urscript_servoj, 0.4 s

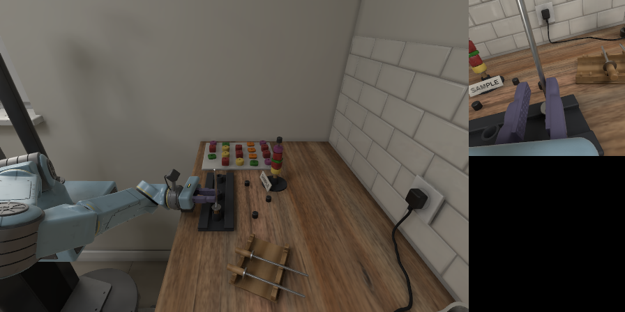R joints 57 74 69 134 21 -104 149, 609 -67 84, 98 -14 11, -14 -99 0, 20. Torso joints 497. Camera 669 -560 503, 0 87 -50, 100 0 1
servoj([0.9925, 1.2986, 1.2050, 2.3365, 0.3682, -1.8213, 2.6058])
rq_move(184)
set_torso([0.497])

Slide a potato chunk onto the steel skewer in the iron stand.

servoj([1.0021, 1.2992, 1.2952, 2.4367, 0.5126, -1.8715, 2.5487])
rq_move(113)
